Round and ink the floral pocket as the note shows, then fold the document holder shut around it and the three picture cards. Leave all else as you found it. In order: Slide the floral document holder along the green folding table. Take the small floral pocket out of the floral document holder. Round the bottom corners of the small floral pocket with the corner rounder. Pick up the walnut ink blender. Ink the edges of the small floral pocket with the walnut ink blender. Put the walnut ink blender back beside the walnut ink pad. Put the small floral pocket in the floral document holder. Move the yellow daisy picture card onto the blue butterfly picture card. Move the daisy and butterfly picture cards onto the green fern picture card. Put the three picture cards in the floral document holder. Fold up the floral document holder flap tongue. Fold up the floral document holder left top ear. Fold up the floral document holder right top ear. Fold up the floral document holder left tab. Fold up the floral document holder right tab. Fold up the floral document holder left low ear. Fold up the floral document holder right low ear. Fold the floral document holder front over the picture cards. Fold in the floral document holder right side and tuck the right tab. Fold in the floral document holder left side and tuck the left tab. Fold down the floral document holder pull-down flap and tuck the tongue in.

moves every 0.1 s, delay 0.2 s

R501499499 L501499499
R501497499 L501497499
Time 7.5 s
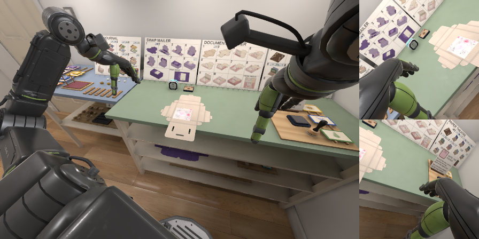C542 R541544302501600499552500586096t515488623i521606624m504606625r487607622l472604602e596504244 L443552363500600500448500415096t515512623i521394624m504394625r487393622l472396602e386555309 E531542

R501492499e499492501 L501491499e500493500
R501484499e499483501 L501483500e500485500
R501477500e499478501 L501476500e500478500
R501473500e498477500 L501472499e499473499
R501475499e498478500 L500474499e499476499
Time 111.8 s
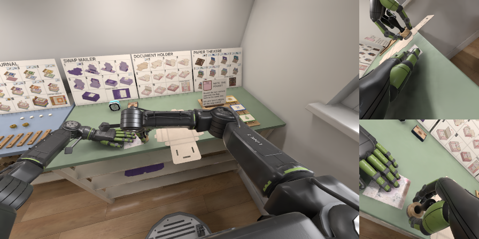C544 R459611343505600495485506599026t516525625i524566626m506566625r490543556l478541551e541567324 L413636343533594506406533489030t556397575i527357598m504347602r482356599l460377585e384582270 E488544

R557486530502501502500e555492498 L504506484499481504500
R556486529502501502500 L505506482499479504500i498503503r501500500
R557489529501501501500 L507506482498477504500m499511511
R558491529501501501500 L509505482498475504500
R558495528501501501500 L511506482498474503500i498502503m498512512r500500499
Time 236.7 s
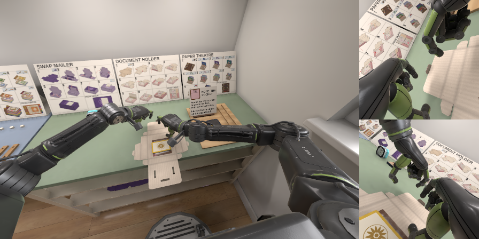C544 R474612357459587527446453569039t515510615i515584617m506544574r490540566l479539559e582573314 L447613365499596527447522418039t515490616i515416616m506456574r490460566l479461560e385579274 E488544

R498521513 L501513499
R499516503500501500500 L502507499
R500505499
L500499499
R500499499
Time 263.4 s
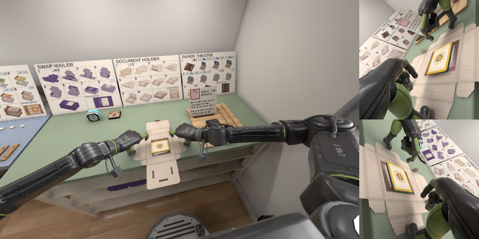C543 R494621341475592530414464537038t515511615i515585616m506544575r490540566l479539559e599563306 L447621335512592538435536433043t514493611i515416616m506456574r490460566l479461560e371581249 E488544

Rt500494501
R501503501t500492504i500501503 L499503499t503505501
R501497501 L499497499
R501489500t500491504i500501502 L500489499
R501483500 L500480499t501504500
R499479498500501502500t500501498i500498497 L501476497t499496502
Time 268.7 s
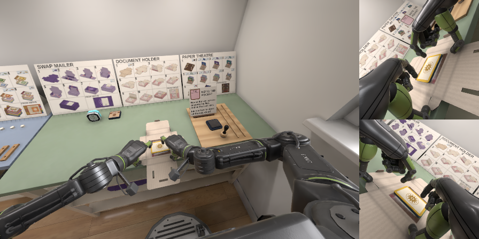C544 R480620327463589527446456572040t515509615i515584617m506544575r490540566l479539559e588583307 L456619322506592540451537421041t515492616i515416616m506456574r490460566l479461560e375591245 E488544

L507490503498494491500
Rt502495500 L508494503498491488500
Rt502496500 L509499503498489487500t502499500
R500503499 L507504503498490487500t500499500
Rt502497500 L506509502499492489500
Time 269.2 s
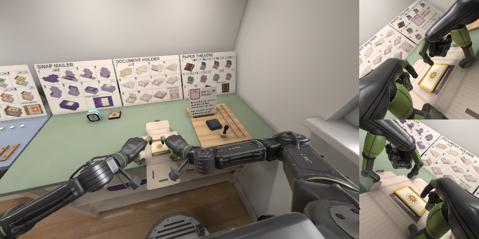C544 R480620327463589527446456572040t515509615i515584617m506544575r490540566l479539559e588584307 L459616324517591538469541415040t518490616i515416616m506456574r490460566l479461560e379596245 E488544

Rt502497500 L504511501500495494500t499500500
L502510500501498498500t498500500
Rt501496500 L500506500t498501500
L500503499500500500500t498501500
Rt501495500 Lt498502500
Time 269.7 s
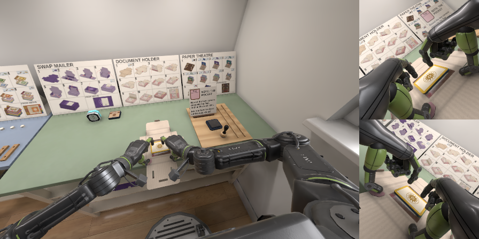C544 R480620327463589527446456572039t515510614i515584617m506544575r490540566l479539559e588584307 L461620325524589539480544413038t517489615i515416616m506456574r490460566l479461560e382602242 E488544

Rt501495500
R500500499t501493502i500501502 Lt498504501
R500495499 Lt497504501
R502490499501499499500t501494500i500500499
R511491501505494493500e510482503 Lt497505501
R521496502509489487500t499504500e518474500
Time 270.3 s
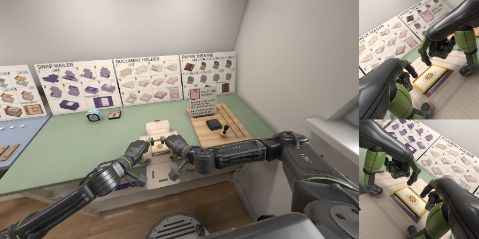C544 R480619326464589527445456572046t516504615i515585618m506544575r490540566l479539559e588583307 L461620324524589539480544412038t516489615i515416616m506456574r490460566l479461560e382602242 E488544

R525500502510486484500t499506501e521472497
R524501501509486485500e519474495 L499502500t496506501
R515500501506491491500
R505500500
Lt497506501
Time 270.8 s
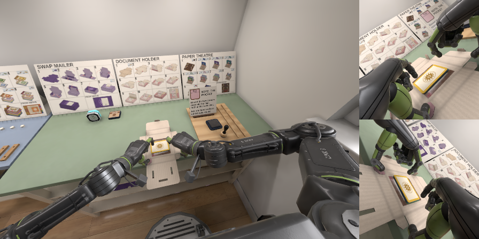C544 R492618328478591535423462551040t515509615i515585616m506544575r490540566l479539559e597570306 L461619325524589539480544412039t515489615i515416616m506456574r490460566l479461560e382602242 E488544

hold
Lt497507501
hold
R500500500500500499500
R499500500
Lt496507500
hold
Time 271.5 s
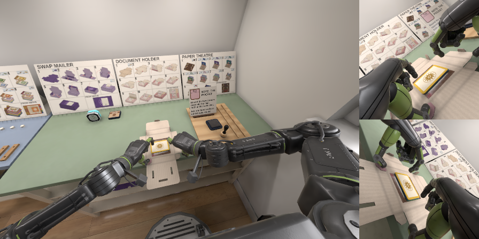C544 R492618328479591535422463551040t515509615i515585616m506544575r490540566l479539559e596570306 L461619325524589539480544412039t515490616i515416616m506456574r490460566l479461560e382602242 E488544

R500499500
Lt497506500
R500502500
R501508500
R501509500 Lt498506499
R501505500
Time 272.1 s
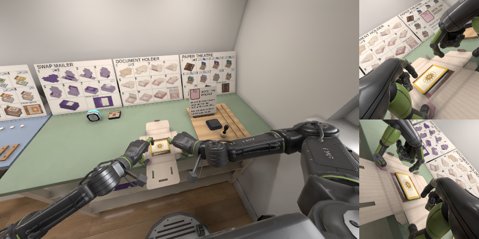C544 R492620328479591535422463551040t515509615i515585616m506544575r490540566l479539559e597571306 L461619325524589539480544412040t514490615i515416616m506456574r490460566l479461560e382602242 E488544

Lt499505499
hold
hold
R498501500t500499501 L499504500t500505500
R496500499 L499505500t500506500
R495500499500500501500
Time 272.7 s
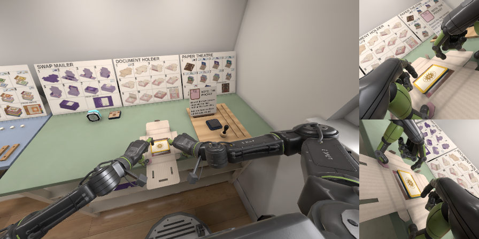C544 R492621328479591535422463551039t515510615i515585616m506544575r490540566l479539559e597572306 L461620325524589539480544412040t513491613i515416616m506456574r490460566l479461560e382602242 E488544

R494501499 Lt500506500
R494501499
R495501499 Lt500507500
R496501499t502499501
Lt500508500
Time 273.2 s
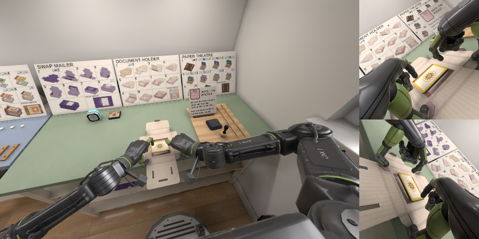C544 R490621327479591535422462551040t514509615i515585616m506544575r490540566l479539559e594573307 L461620325523589539480544412041t514491612i515416616m506456574r490460566l479461560e382602242 E488544

R499501500t503499501
hold
hold
R498501499t504499500 L499504499
R497500499 L499505499t500507501
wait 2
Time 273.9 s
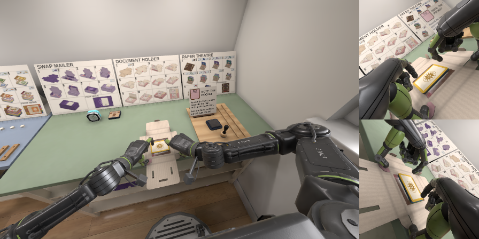C544 R489621327479591535422463551040t514509615i515585616m506544575r490540566l479539559e594573308 L461620325523589539480544413041t514492612i515416616m506456574r490460566l479461560e382602242 E488544

R498496499t505501500 Lt501507501
R499493499499501502500
R498491500498502503500
R496491499497503503500
R494490499496505505500
R491491500494507508500t504502500
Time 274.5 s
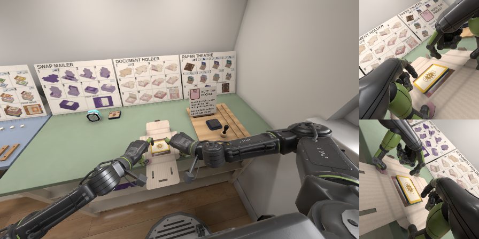C544 R489618328477591533424462553041t515508616i515585616m506544575r490540566l479539559e594572308 L461620325523589539480544412041t515492612i515416616m506456574r490460566l479461560e382602242 E488544

R490496500493509511500
R491501500493510512500e494514498
R493506499494509510500t501500500
R494509499496507508500t499500500
R496511500498504505500
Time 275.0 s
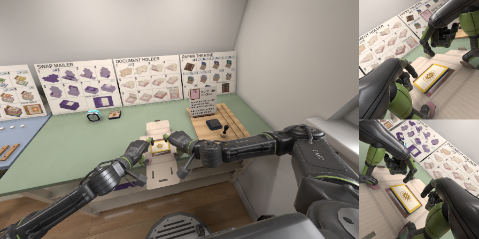C544 R485616327467590527439457567039t519510616i515585616m506544575r490540566l479539559e592578307 L461620325523589539480544412041t515492612i515416616m506456574r490460566l479461560e382602242 E488544

R499509500t498499499
R500505500t498499499
R500504500500501500500t498498500
Rt497498501
Rt497497501 Lt500507501
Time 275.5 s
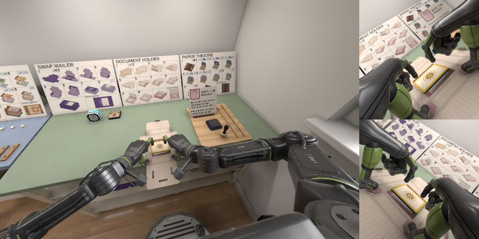C543 R483620327463589526446456571038t517511614i515585616m506544575r490540566l479539559e591582306 L461620325523589539480544412041t515492612i515416616m506456574r490460566l479461560e382602242 E488544

R500501501t497495504i500501503 L500503499t500509502i500500501
R500494501t497494504 L500497499
R501487501i500501502 L500489499t500509501
R501482501t498495501 L500483500
R499480502501498500500t500501498i500498498 L500479497501502500500t500497501
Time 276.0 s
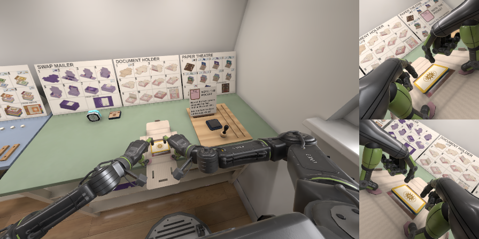C544 R483619327463589526446456572042t514508618i515586619m506544575r490540566l479539559e591581306 L461619325523589539480543412045t515496614i515416617m506456574r490460566l479461560e382601243 E488544

R493486512500491501500t502506498i501496500m500500499 L496484487502510500500t500492501
R487492524500483502500t501503498i500499499e504476507 L491490476502519500500t500492501
R485494531500479503500t501501499i500500499e501470510 L488493470503524499500t500495501
R485494531501479503500i500501498 L489494469503524499500
R487494528501481503500 L491495473503521499500
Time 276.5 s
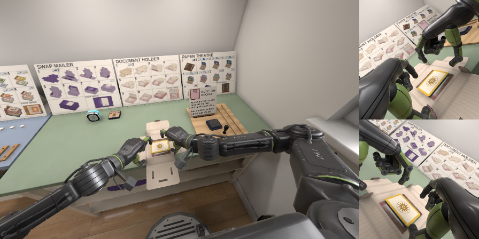C544 R479612334458588520435455562039t515510616i515583618m506544574r490540566l479539559e592570310 L459612318530588536464545419041t515492615i515416617m506456574r490460566l479461560e371587237 E488544

R488495524500484502500 L493496478502519499500
R490495521500486502500 L494497481501516499500
R492496516500489502500 L497499486501512499500
R495497512501492501500 L499502490501509499500e496477505
R496498509501494501500 L501503492501508500500e498485506
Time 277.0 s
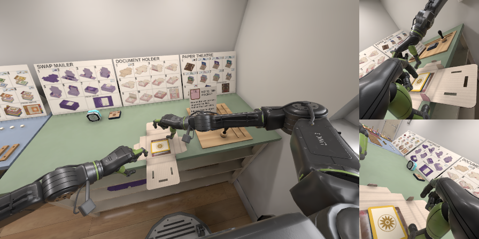C544 R472610347450587506421452539039t515509616i515584616m506544574r490540566l479539559e583554318 L455610305542587527439549437040t515491616i515416617m506456574r490460566l479461560e363566231 E488544

R496497509500494501500 L501502493501507500500e499490504
R496498509500494501500 L502503493500507500500e500498502
R495498509500494501500 L501503493501507500500
R494501510500493501500 L504507490501511499500
R493508512501491501500 L510516486501517499500
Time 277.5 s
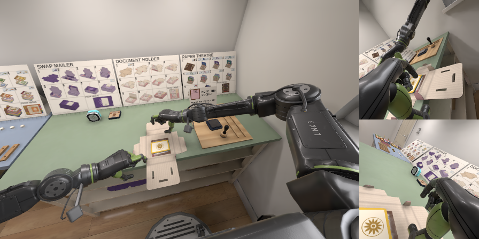C544 R470610352448586500418451529039t515509616i515584616m506544574r490540566l479539559e575546321 L456612301546586521432550447040t515491616i515416617m506456574r490460566l479461560e362563232 E488544

R493515511501492500500 L516522483501522498500
R495520505500496500500 L517525482502524497500
R498517501 L515520485502520497500
R501509499 L509510491
hold
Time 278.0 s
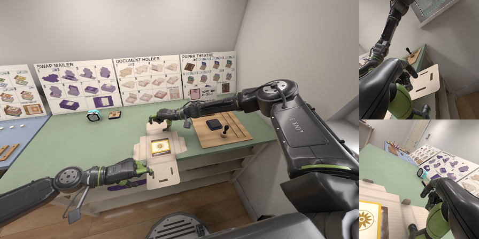C544 R466617357448585494416450519039t515509616i515584616m506544574r490540566l479539559e566549324 L462622293555584506420554475040t515491616i515416617m506456574r490460566l479461560e367576236 E488544

hold
hold
hold
hold
hold
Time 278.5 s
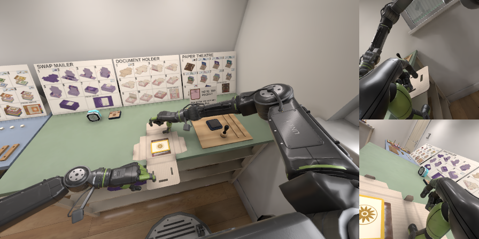C544 R466618357448585494416450520039t515509616i515584616m506544574r490540566l479539559e566550324 L463623292555583504419555479040t515491616i515416617m506456574r490460566l479461560e367577236 E488544

hold
R502504498500501500500 L504500500500501500500
R503508498500502500500 L507501500
R503507498 L506501500
L503500500500500501500
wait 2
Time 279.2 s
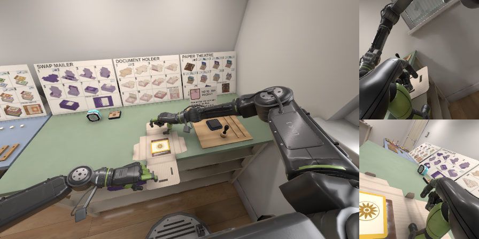C544 R467620356448585495416450521038t515511615i515584616m506544574r490540566l479539559e567552324 L465624292555583503419555479040t515491616i515416617m506456574r490460566l479461560e367578238 E488544

Rt500497500
hold
Rt500496500
L501499498
hold
Rt500496501
hold
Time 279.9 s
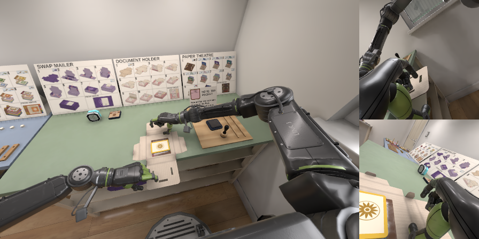C544 R467620356448585495416450521038t515511615i515584616m506544574r490540566l479539559e567552324 L465624292555584503418554479040t515491616i515416617m506456574r490460566l479461560e367578238 E488544

Rt500495501
R501503499 L506499501
R501504499 L517499503500501500500
R501505499t499495500 L523495505500502500500
L521488507499502501500
L515478508498501502500
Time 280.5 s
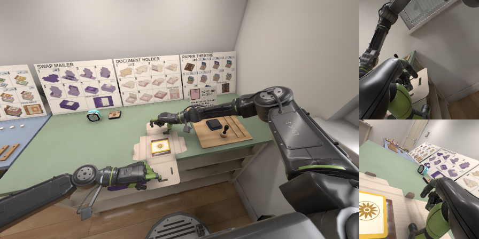C544 R467620357448585495416450521038t516511615i515584616m506544574r490540566l479539559e567552324 L471624293555584502418554481040t515491616i515416617m506456574r490460566l479461560e369580243 E488544

Rt499494501 L508469508497501504500e500478523
L503464510496501506500
L500464515495500506500
Rt498493501 L499469521497495506500
L498475526500487507500
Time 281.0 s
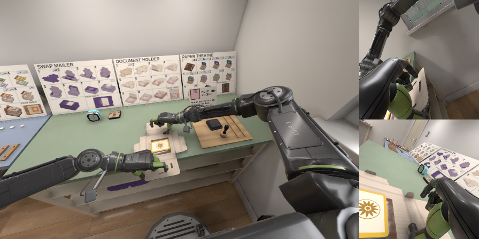C544 R467620357448585495416450521038t516510615i515584616m506544574r490540566l479539559e567552324 L474608299548588496414546478040t516491616i515416617m506456574r490460566l479461560e370570255 E488544

L497479529501481507500t499499499
L496483531502479507500
L495488532501478508500
Rt498493501 L495492533499477509500e508489516
L495497533498476510500
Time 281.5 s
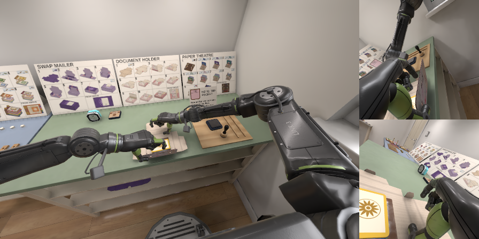C544 R467620357448585495416450521039t515510615i515584616m506544574r490540566l479539559e567551324 L471599315535593510420535451040t515491615i515416617m506456574r490460566l479461560e371555262 E488544

L494501533497475510500
L493504532496475510500
Rt497493500 L493508531495476509500t499500501
R501499498t497492502i500502503 L494512528494479508500
R501488498t497493501 L495515526493484506500
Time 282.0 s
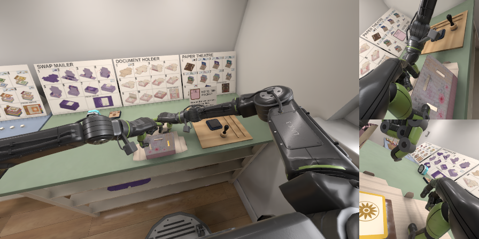C544 R466620357448585495416450521039t515510615i515584616m506544574r490540566l479539559e566551324 L467600333512598514444518419040t515491615i515416617m506456574r490460566l479461560e378555274 E488544

R511479498502503497500t499495499i500500499 L495517523490488506500t499499500
R528475497507510490500t501502498 L495519517487490507500
R541479494510514485500t502505499i500499498 L496520512485491507500t500499500
R546488489510514484500 L497522509484491507500
R544498486509513485500 L497522508483491506500e523500518
